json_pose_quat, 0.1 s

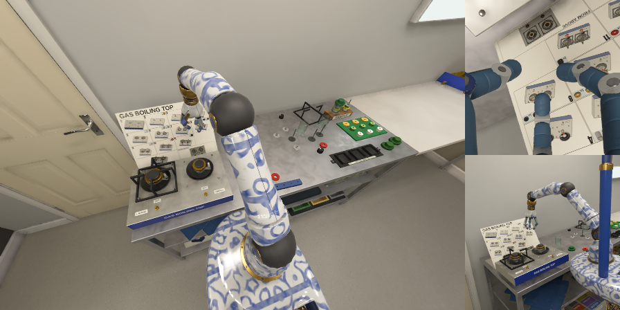R 635 126 1100, 16 8 -98, 84 51 18, 38, tips 0 -33 146, 21 12 146, -21 12 146. Base. Camera 13 129 1596, 61 -20 -77, -31 -95 0
{"arm": {"position": [0.635, 0.126, 1.100], "rotation": [0.050, 0.489, 0.867, 0.074], "gripper": 0.038, "thumb": [0.000, -0.033, 0.146], "index": [0.021, 0.012, 0.146], "middle": [-0.021, 0.012, 0.146]}, "base": [0.000, 0.000, 0.000]}

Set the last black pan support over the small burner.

{"arm": {"position": [0.635, 0.125, 1.100], "rotation": [0.049, 0.489, 0.867, 0.075], "gripper": 0.031, "thumb": [0.000, -0.029, 0.146], "index": [0.019, 0.011, 0.146], "middle": [-0.017, 0.010, 0.146]}, "base": [0.000, -0.015, 0.000]}
